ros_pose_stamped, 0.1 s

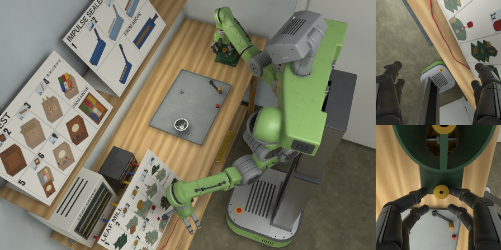R 452 -459 132, 1 -1 -100, -100 2 -1, 37, tips 18 -26 147, 18 27 147, -18 26 147, -18 -26 146. L 310 451 148, 0 0 -100, 82 -58 0, 126, tips 18 74 147, 18 -74 147, -18 -74 147, -18 74 147. Base. Camera 37 808 1580, 25 -46 -85, -93 -36 -8
right_pose: {position: {x: 0.4518, y: -0.4593, z: 0.1320}, orientation: {x: 0.698, y: -0.716, z: 0.005, w: 0.001}}
right_gripper: {position: 0.0372}
right_thumb: {thumb_x: 0.0183, thumb_y: -0.0265, thumb_z: 0.1468}
right_index: {index_x: 0.0184, index_y: 0.0267, index_z: 0.1466}
right_middle: {middle_x: -0.0184, middle_y: 0.0258, middle_z: 0.1466}
right_ring: {ring_x: -0.0184, ring_y: -0.0261, ring_z: 0.1464}
left_pose: {position: {x: 0.3099, y: 0.4514, z: 0.1475}, orientation: {x: 0.888, y: 0.461, z: -0.001, w: 0.001}}
left_gripper: {position: 0.1261}
left_thumb: {thumb_x: 0.0184, thumb_y: 0.0740, thumb_z: 0.1466}
left_index: {index_x: 0.0184, index_y: -0.0741, index_z: 0.1465}
left_middle: {middle_x: -0.0184, middle_y: -0.0741, middle_z: 0.1465}
left_ring: {ring_x: -0.0184, ring_y: 0.0741, ring_z: 0.1465}
base: {forward: 0.0000, left: 0.0000, turn_left: 0.000}

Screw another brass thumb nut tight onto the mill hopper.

right_pose: {position: {x: 0.4519, y: -0.4597, z: 0.1341}, orientation: {x: 0.698, y: -0.716, z: 0.002, w: -0.003}}
right_gripper: {position: 0.0383}
right_thumb: {thumb_x: 0.0182, thumb_y: -0.0270, thumb_z: 0.1468}
right_index: {index_x: 0.0184, index_y: 0.0274, index_z: 0.1457}
right_middle: {middle_x: -0.0184, middle_y: 0.0266, middle_z: 0.1466}
right_ring: {ring_x: -0.0184, ring_y: -0.0270, ring_z: 0.1463}
left_pose: {position: {x: 0.3101, y: 0.4510, z: 0.1477}, orientation: {x: 0.888, y: 0.461, z: -0.001, w: 0.001}}
